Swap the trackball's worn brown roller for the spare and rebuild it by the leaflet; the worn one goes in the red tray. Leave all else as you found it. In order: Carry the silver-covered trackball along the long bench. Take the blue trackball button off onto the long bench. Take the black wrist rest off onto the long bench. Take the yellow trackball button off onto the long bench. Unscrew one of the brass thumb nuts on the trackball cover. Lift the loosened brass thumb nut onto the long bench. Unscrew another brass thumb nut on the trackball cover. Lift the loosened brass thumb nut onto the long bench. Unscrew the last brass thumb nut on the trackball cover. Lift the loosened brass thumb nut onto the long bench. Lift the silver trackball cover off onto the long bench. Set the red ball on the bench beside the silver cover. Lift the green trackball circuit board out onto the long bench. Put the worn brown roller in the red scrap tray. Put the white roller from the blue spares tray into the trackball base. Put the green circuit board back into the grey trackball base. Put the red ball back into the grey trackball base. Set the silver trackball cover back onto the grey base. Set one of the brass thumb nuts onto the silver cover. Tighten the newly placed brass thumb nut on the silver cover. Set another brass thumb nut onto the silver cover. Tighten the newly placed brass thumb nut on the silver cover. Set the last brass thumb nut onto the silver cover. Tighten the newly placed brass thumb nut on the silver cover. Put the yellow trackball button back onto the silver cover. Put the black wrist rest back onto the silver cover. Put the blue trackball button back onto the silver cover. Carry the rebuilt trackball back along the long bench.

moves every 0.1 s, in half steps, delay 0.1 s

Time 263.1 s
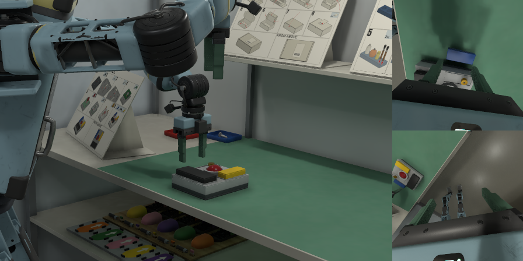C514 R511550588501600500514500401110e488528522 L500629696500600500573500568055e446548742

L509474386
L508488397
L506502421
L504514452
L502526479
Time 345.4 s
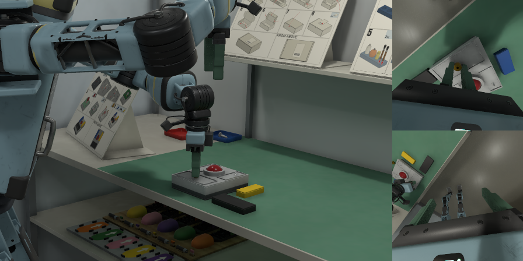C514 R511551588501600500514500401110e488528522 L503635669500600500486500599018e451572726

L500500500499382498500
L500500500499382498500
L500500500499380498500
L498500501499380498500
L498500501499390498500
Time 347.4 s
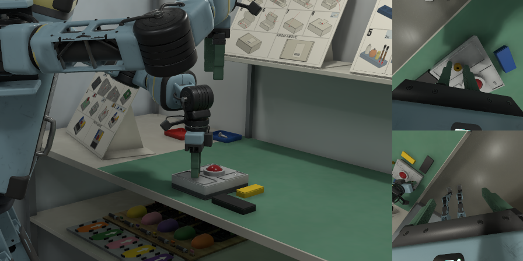C514 R511551588501600500514500401110e488528522 L503635669500600500525500597027e452569727

L500498500501618502500
L500498500501618502500
L500500500501620502500
L500500500501620502500
L500500500501618502500
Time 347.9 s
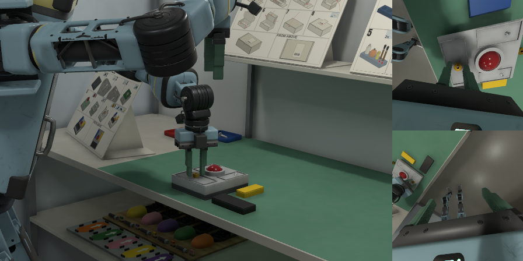C514 R511551588501600500514500401110e488528522 L503635669500600501598500520027e454564727

L502500499499618503500
L500500500501620502500
L500500500501620502500
L500500500501618502500e509478500
L500500500501618502500
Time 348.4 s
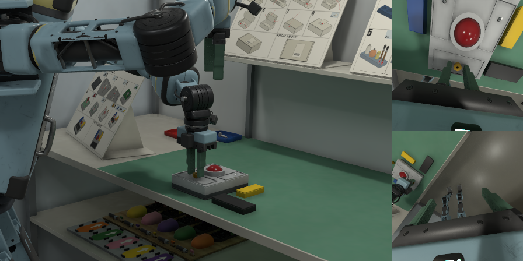C514 R511551588501600500514500401110e488528522 L503635669500600501561500421027e456559728

L500498500501618502500
L500498500501620502500
L500500500501612502485
L500500500501568502500
L500500500500514500500
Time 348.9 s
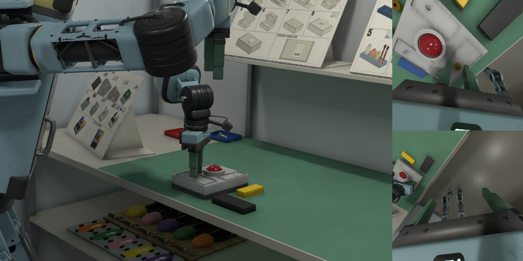C514 R511551588501600500514500401110e488528522 L503635669500600501457501410023e458555727

L500500500499452498500
L500500500499404498500
L500500500499384498500
L500500500499382498500
L500500500497382499500e496510500
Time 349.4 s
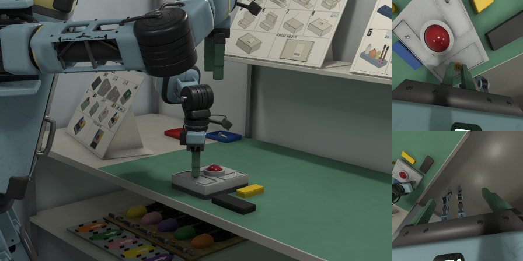C514 R511551588501600500514500401110e488528522 L503635669500600501516501401017e457558728

L500500500497380499500
L500500500499380498500
L500500500499382498500
L500500500499382498500
L500500500499380498500
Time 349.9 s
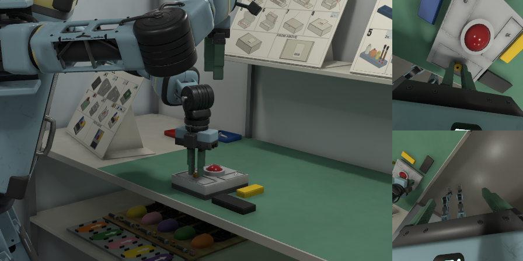C514 R511551588501600500514500401110e488528522 L503635669500600501592501460017e456561728

L500500500499380498500
L500500500499382498500
L500500500499382498500
L500500500501380497500
L500500500501380497500e495514498
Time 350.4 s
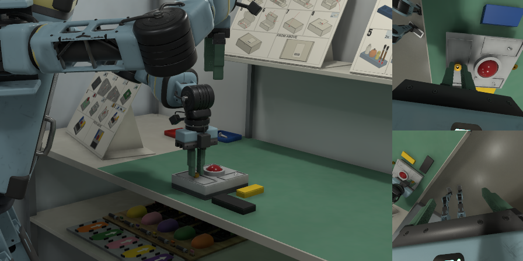C514 R511551588501600500514500401110e488528522 L503634669500600500576500565017e453566727

L500500500499382498500
L500500500499382498500
L500500500499380498500
L500500500499380498500
L500500500499382498500
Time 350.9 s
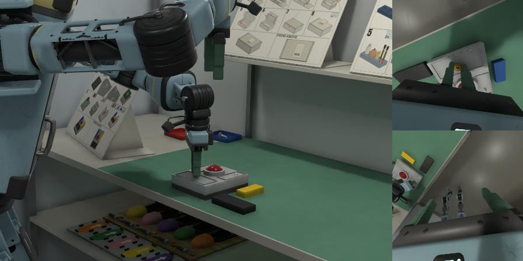C514 R511551588501600500514500401110e488528522 L503634669500600500474500597017e451571726

L500500500500382500500
L500500500500382500500
L500500500499382498500
L498500501499388498500e490518493
L500498500500430500500
